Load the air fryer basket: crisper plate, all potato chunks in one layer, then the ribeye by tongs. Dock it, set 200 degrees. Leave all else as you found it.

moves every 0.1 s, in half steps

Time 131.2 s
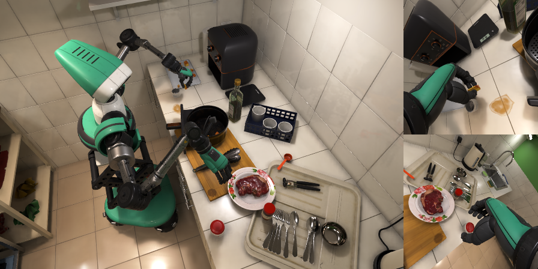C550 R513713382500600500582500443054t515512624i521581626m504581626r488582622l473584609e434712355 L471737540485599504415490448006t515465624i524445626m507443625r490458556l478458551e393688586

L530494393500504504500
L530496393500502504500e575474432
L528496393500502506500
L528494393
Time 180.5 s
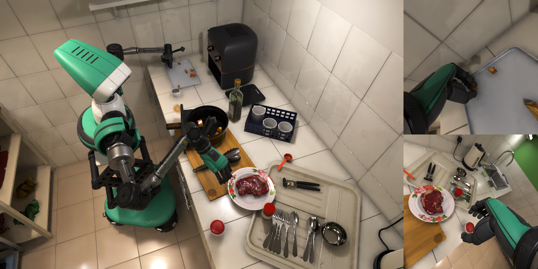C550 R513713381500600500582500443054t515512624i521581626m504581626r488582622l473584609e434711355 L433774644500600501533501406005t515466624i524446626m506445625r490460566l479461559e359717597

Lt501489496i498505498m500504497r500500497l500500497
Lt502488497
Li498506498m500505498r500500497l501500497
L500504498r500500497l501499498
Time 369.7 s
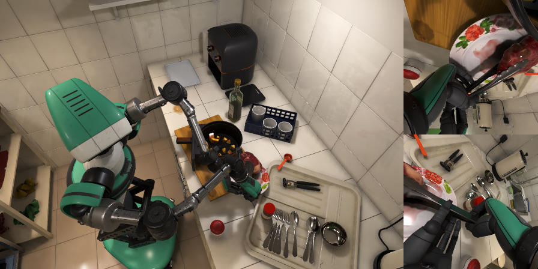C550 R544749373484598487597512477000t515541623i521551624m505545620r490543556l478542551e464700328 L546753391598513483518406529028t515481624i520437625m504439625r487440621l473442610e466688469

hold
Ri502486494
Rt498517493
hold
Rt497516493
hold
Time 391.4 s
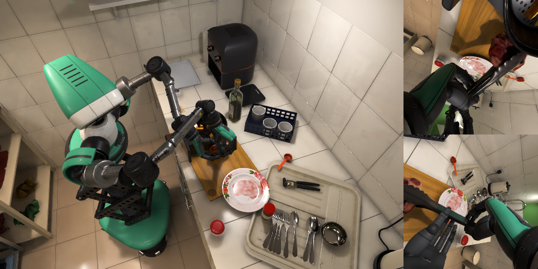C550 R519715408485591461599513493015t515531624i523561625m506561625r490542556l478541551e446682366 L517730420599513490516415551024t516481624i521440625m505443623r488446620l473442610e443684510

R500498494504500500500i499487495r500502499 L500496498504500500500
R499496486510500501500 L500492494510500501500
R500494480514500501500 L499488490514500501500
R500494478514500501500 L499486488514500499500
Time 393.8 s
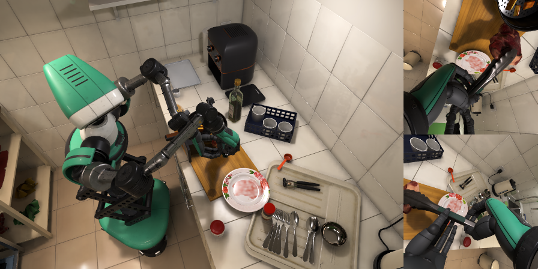C550 R520698398484598488599516498015t515531624i524560625m506561625r490543556l478541551e441680356 L517710412598517494518405526023t517478624i521437626m504442623r488446620l473442610e441675493

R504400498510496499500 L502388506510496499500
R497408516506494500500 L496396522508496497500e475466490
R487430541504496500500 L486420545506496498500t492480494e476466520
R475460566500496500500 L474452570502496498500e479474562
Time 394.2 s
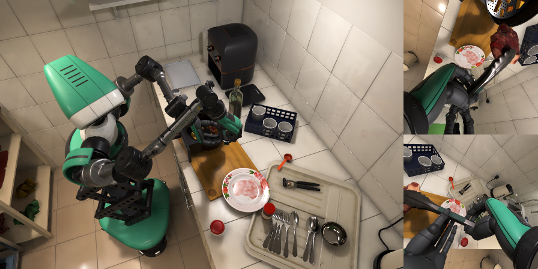C550 R519680401484598493599516502014t515531624i524560625m506561625r490543556l478541551e441673368 L517691416598517498517404521021t516476624i521438626m504442623r488446620l473442610e436669491

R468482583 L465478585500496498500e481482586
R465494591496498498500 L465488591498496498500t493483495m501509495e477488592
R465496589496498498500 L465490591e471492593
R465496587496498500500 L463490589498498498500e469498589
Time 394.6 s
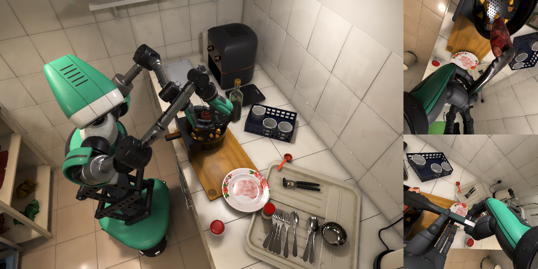C550 R513678419485598491599516503014t515531624i524560625m506561625r490543556l478541551e440670376 L510688434599517500516404523020t515476624i521438626m504442623r488446620l473442610e431666510

R465496587496498500500 L463492587498496498500e467504585
R465502585496498500500 L465498585496496500500e467510583
R470518575494498498500 L470516575494498500500e470520577
R478546556490498499500 L480544552492498499500e479528564
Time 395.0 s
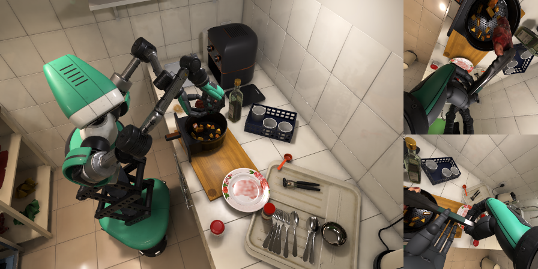C550 R506678437485598487599515504014t515531624i524560625m506561625r490543556l478541551e439669386 L502689451599516501515405527020t515476623i521439625m504442623r488446620l473442610e425669528

R489564535488498499500 L490564531490498499500e492532547
R497560518490500499500 L497560514490500499500e497526532
R498542506492500499500 L498540506494500498500
R498522502496500500500 L496518502
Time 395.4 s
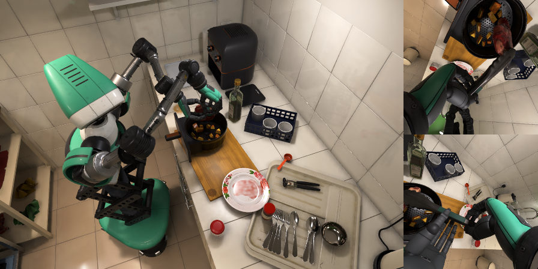C550 R505690442486597480599515504014t515531624i524560625m506561625r490543556l478541551e441671386 L501702456599515500514407534020t515475623i521439625m504442623r488446620l473442610e423674536

Rm500490496
Lt495484496i499515495
hold
R500502496
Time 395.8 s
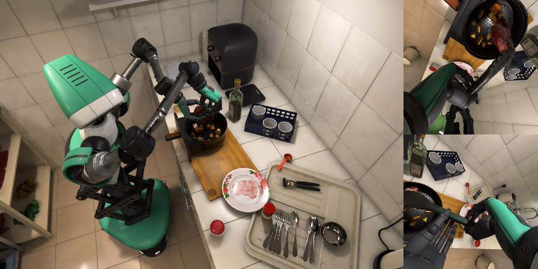C550 R504690442486597479599515504014t515531624i524560625m506561625r490543556l478541551e441672387 L501702456599515500514407534020t514475624i521439625m505442623r488446620l473442610e423675536

hold
hold
R498500498
hold
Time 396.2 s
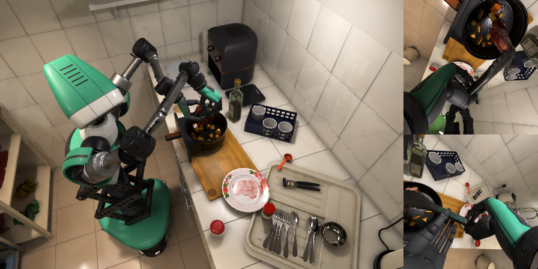C550 R504690442486597479599515504014t515531624i524560625m506561625r490543556l478541551e441672386 L501702456599515500514407534019t514475624i521439625m505442623r488446620l473442610e423675536

hold
hold
hold
hold
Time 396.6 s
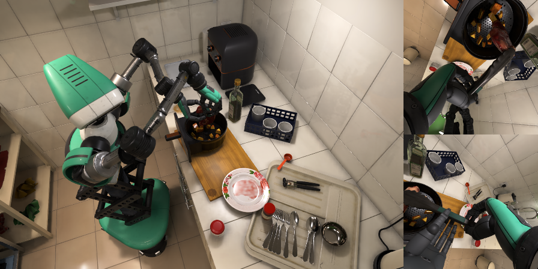C550 R504690442486597479599515504014t515531624i524560625m506561625r490543556l478541551e441672386 L501702456599515500514407534019t514475624i521439625m505442623r488446620l473442610e423675536

hold
hold
hold
hold
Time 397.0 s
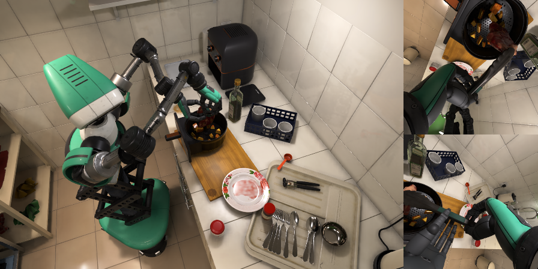C550 R504690442486597479599515504014t515531624i524560625m506561625r490543556l478541551e441672386 L501702456599515500514407534019t514475624i521439625m505442623r488446620l473442610e423675536

hold
Lt496485496
hold
hold
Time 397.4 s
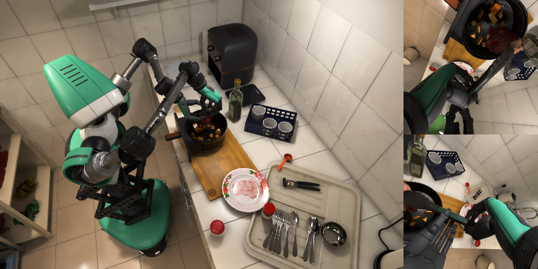C550 R504690442486597479599515504014t515531624i524560625m506561625r490543556l478541551e441672386 L501702456599515500514407534019t514475624i521439625m505442623r488446620l473442610e423675536

hold
hold
hold
hold
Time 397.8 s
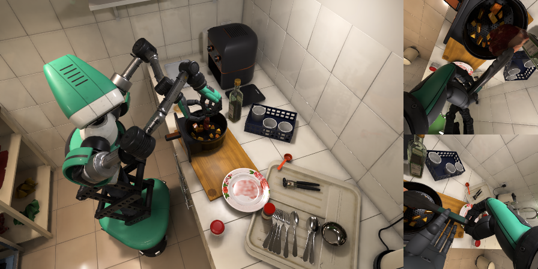C550 R504690442486597479599515504014t515531624i524560625m506561625r490543556l478541551e441672386 L501702456599515500514407534019t515475624i521439625m505443623r488446620l473442610e423675536

hold
hold
hold
Lt499483495
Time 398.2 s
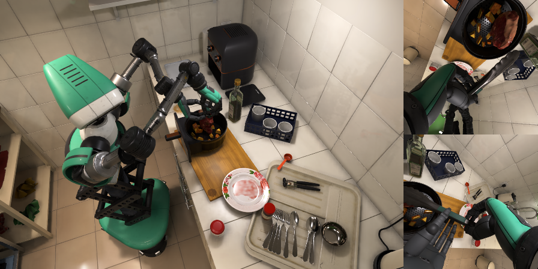C550 R504690442486597479599515504014t514531624i524560625m506561625r490543556l478541551e442672386 L501702456599515500514407534018t513477624i521442625m505444622r488446620l473442610e423675536

hold
Lt500477494i499515495m500512496l500501500
L500500498i499516495l500505500
hold
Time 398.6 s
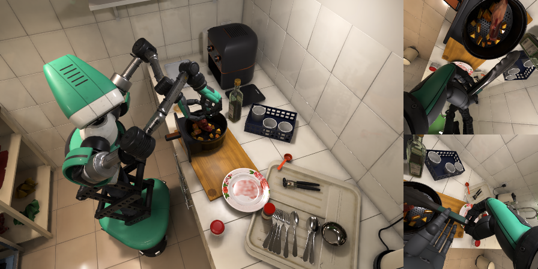C550 R504690442486597479599515504014t514531624i524560625m506561625r490543556l478541551e442672386 L501702456599515500514407534018t513478624i521444625m504446623r488447620l472444610e423675536

hold
Lt501475493i499514494
hold
hold
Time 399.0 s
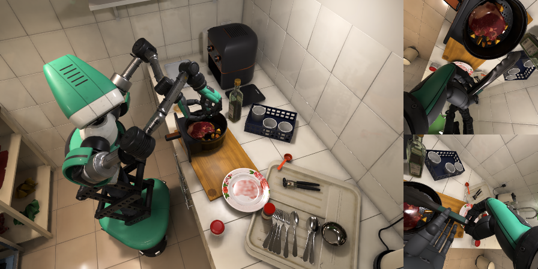C550 R504690442486597479599515504014t514531624i524560625m506561625r490543556l478541551e442672386 L501702456599515500514407534018t513478624i522444625m504446623r488447620l473447610e423675536

hold
hold
R507504481500502500500 L509502481500502500500t502474493
R517508459 L521506458500504500500
R529512435498504500500 L533512433498506500500
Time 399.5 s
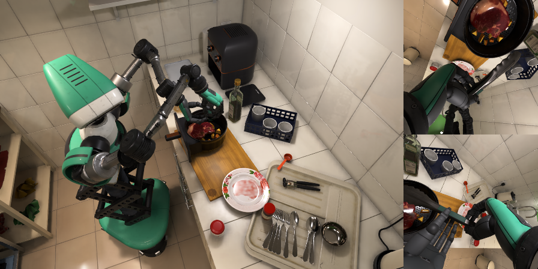C550 R507691437486597479599515502014t514531624i524560625m506561625r490543556l478541551e442672383 L504703451599515499515407534018t514478624i522444625m504446623r488448620l473447610e426674533

R536514419498506500500 L538514419498508500500
R537516411498508500500 L541516410498508500500r500501500e542498426
R537516407498508500500e500510450 L543516408498510500500e540502423
R537518407496508500500e498510454 L541518406498510500500e540510421
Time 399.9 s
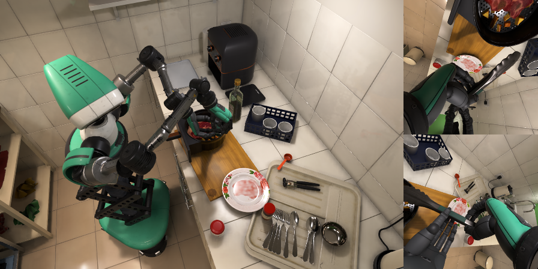C550 R515695417484596479599515496014t515532624i524561625m506561625r490543556l478541551e443675373 L513707432599516493517408534018t514478624i522444625m504446623r488448620l473447610e435674518

R537520409496508500500e501514458 L541520408496510498500e538518423
R535534417496510500500e503520458 L539534417496510498500e530524427
R532552425498510500500t502525490e503524458 L534550427498510500500e529532439
R526568444496508500500 L528566444498510500500e527538456
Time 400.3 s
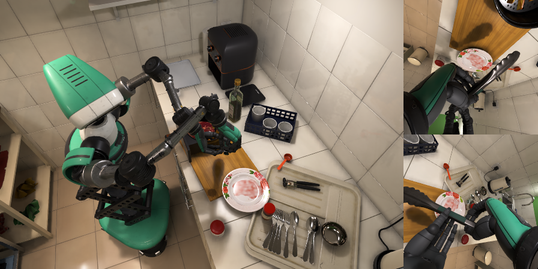C550 R522703400483596478598515488014t515532624i524561625m506561625r490543556l478541551e443679364 L521716414598515486519408535018t514478624i522444625m504447623r488448620l473447610e442679502

R517578461496506500500 L521576460496510500500e522538472
R508584477496506500500 L512584477496508498500t502474493e519538484
R505586486498506500500 L509584485498508498500e517538489
R503584490498506498500 L507582487498508500500e515538493
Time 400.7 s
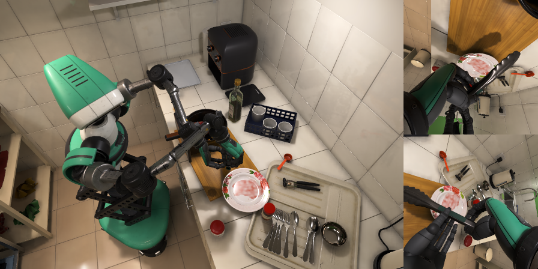C550 R525721395481595477597515484014t515532624i524561625m506561625r490543556l478541551e444685358 L524734409597515480521409536018t514478624i522444625m504447623r488448620l473447610e447687498

R503580490498506500500 L505580490498506502500e514538495
R503566492498504500500 L503564492498504500500e511530493
R502550494498502500500 L504548494498504500500
R500524498 L502522496
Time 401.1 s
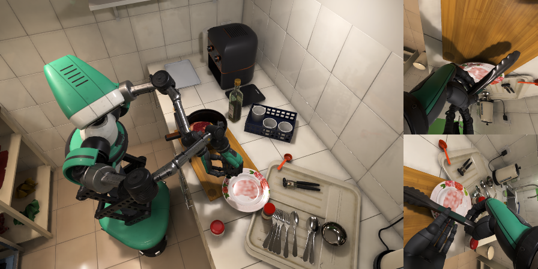C550 R526734393481595476597515481014t515532624i524561625m506562625r490543556l478541551e446691355 L525747407596515477522410536018t514478624i522444625m504447623r488448620l473447610e449694496

hold
hold
L498500500t502481496i498511496m501508496
Lt501493499i499504499m500503499
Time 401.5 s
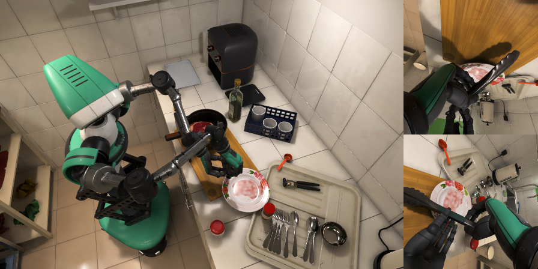C550 R525734394481595476597514481014t515532624i524561625m506562625r490543556l478541551e446691355 L525747407596515477522410536018t515478624i521444626m504446623r488448620l473447610e449695496

L502500500t500501500i501500500m500499500r500499500l500499500
Lt500501500i501499500m500499500r500498500l500498500
Lt500502500i500499500m500498500r500497500l500497500
Lt499501499i500499499m500498499r500497500l500497500
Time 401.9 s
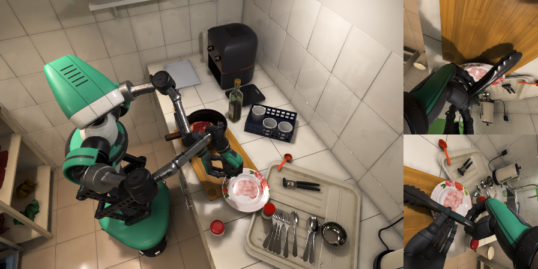C550 R525734394481595476597514481014t515532624i524561625m506561625r490543556l478541551e446691355 L525747407596515477523410536026t515482625i522440626m504443624r488445620l473445610e449695496

Lt499503499i500494499m500493499r500493500l500494500
Lt499505499i500484499m500484500r500488501l501488500
Lt500509499i500479498m500477500r500484501l499481501
Lt500514500i499477497m500479501r500482502l499477500
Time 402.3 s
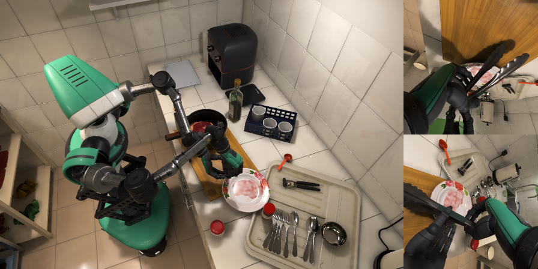C550 R525734394481595476597515481014t515532624i524561625m506562626r490543556l478541551e446691355 L526747407596515477522410536054t515490624i522420625m504423624r488430621l472428611e449695496

Li498481498m500484501r500480501l499480499
Lt500505501i499493501m500492501r500484500l501488499
Lt500498501i500501502
Rm499488494 Lt500496500i500505501l501499500
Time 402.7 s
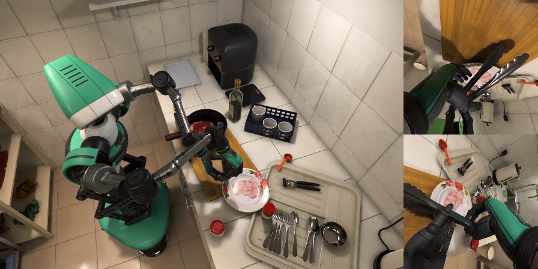C550 R525734394481595476597515481014t515532624i524561625m506562626r490543556l478541551e446691355 L526747407596515477522410536071t515497625i521410625m504412625r488412622l473412609e449695496

Ll500498499
Li500501500
hold
hold
Rt503524491
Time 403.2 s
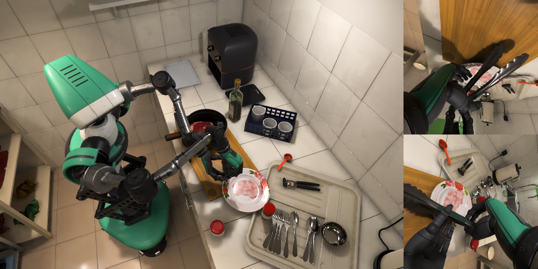C550 R525734394481595476597515481014t515532624i524561625m506562626r490543556l478541551e446691355 L525747407596515477523410536068t515495624i521411625m504412625r488411622l474413610e449695496

L500498500
hold
hold
L498498500
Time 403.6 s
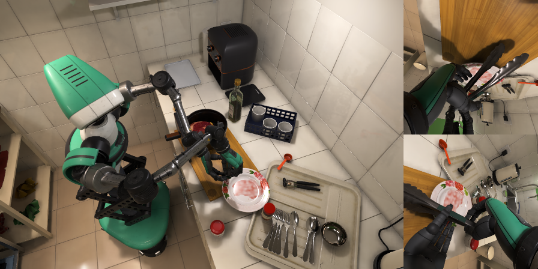C550 R525734394481595476597515481014t515532624i524561625m506562625r490543556l478541551e446691355 L526747407596515477523410536068t515495624i521411625m504412625r488411622l474413610e449695496

hold
hold
L500498500
L496496502
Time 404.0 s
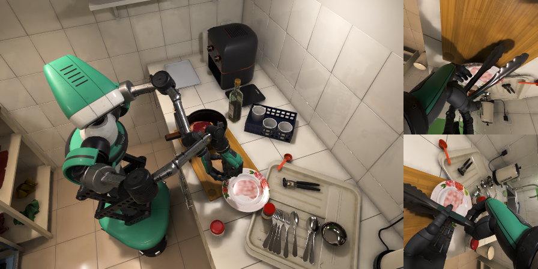C550 R525734394481595476597515481014t515532624i524561625m506562625r490543556l478541551e446691355 L525747407596515477523410536068t515495624i521411625m504412625r488411622l474413610e449695496

L478494506
L459490511
L439488515
L429486518
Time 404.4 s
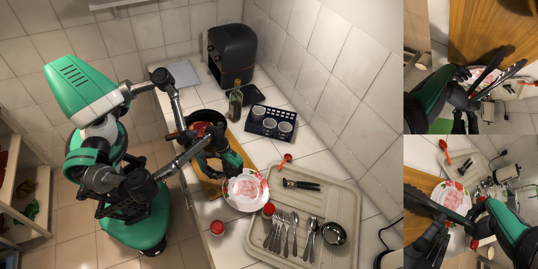C550 R525734394481595476597515481014t515532624i524561625m506562625r490543556l478541551e446691355 L518745409596515477523410536068t515495624i521411625m504412625r488411622l474413610e448692501

L437488517
L455492512e491482517
L476496506e494488506
Le498496502
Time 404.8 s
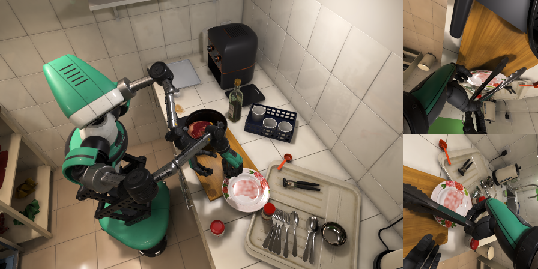C550 R525733394481595476597514481014t515532624i524560625m506562625r490543556l478541551e445691355 L508743411596514477522410537068t515495624i521411625m504412625r488411622l474413610e446688505

hold
R500498500
hold
hold
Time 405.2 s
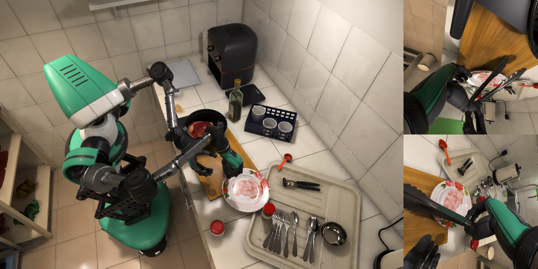C550 R525734394481595476597515481014t515532624i524560625m506562625r490543556l478541551e446691355 L508743412596515477523410536068t515495624i521411625m504412625r488411622l474413610e446689505

L488478503
L476456506
L465430511
L457420515498498502500e474456524
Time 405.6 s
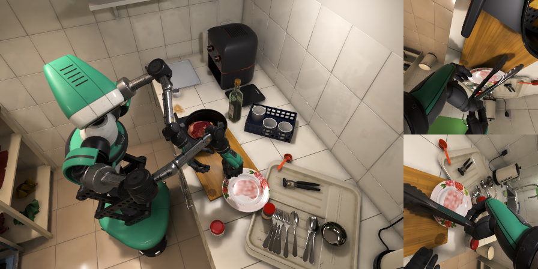C550 R525734393481595476597515481014t515532624i524560625m506562625r490543556l478541551e445691355 L503735413596515477523410536068t515495624i521411625m504412625r488411622l474413610e444684508

L458426529491490511500e471462536
L463444541483484519500
L472466548480480524500
L480480550478478524500
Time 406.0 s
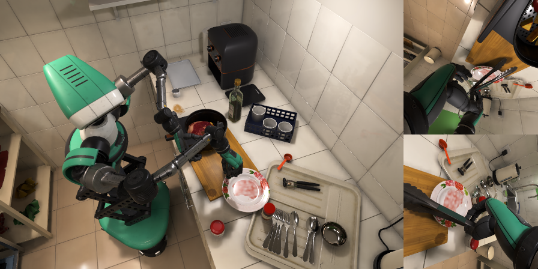C550 R525734393481595476597515481014t515532624i524560625m506562625r490543556l478541551e446691355 L495723421596524484529417548068t515495624i521411625m504412625r488411622l474413610e438679517

L482488550478478524500
R498500500500502500500 L482490550478478526500
R490500503502506496500 L482488550478478526500
R481500508501512492500t504524491m500487494 L482488550478480524500e474510550
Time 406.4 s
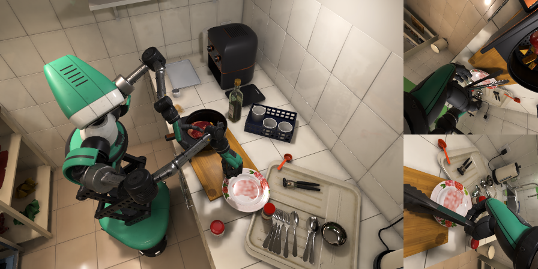C550 R525734394481595477597514479014t515532624i524560625m506562625r490543556l478541551e445691354 L491721432592539493534432565068t515495624i521411625m504412625r488411622l474413610e434682528

R471500510503520486500 L480488550478480524500e470508551
R465502515503524484500 L478488550478480524500
R461502517503528484500 L478488550478480524500
R462506521505530486500 L478490548476480526500
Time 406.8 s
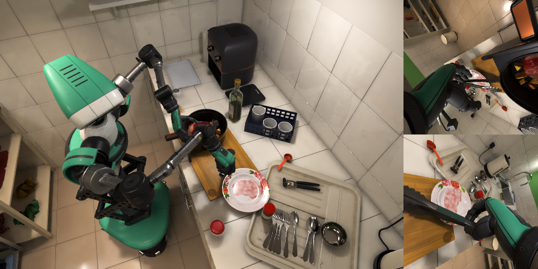C550 R518735397489598482593504463014t515532624i524560625m507562625r490543556l478541551e443690351 L486720442585553498533450580068t515495624i521411625m504412625r488411622l474413610e428685539

R466508523505532490500 L476490548476480526500
R468510525505532492500 L474488548476480524500
R468514529506534494500e507498517 L474488548476480524500
R470514530506534496500e510494525 L472488546476482524500
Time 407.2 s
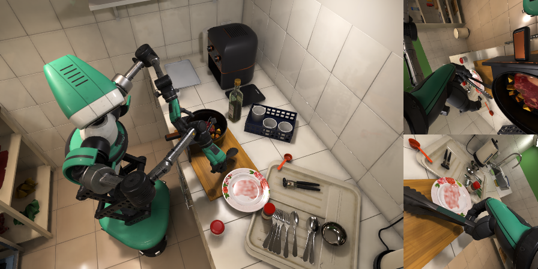C550 R511737402493599489582499443014t515532624i524560625m507562625r490543556l478541551e444690352 L480718453574567498528472592068t515495624i521411625m504412625r488411622l474413610e420691549

R475516534506532496500 L472490546476482524500
R477518536506532496500 L470488547476482524500
R477522536506530494500 L468490547476482524500
R479520538506530494500e511496535 L468490547476482524500
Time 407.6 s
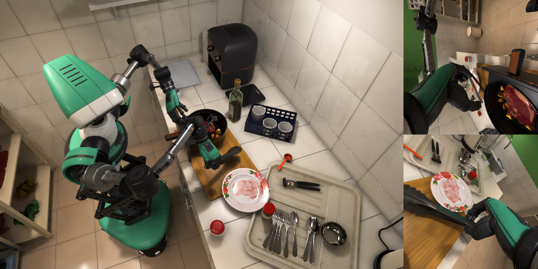C550 R506741410495600495566499425014t515532624i524560625m507562625r490543556l478541551e447690358 L473716462562578493519494598068t515495624i521411625m504412625r488411622l474413610e409697558

R479522540506530496500e509486543 L468490547474484524500e442530529
R481522540506528496500e508484546 L466490547474484524500e436530529
R479528534505524492500e505486536 L465486545474484522500
R474542522505520492500e505502518 L463490545474484522500
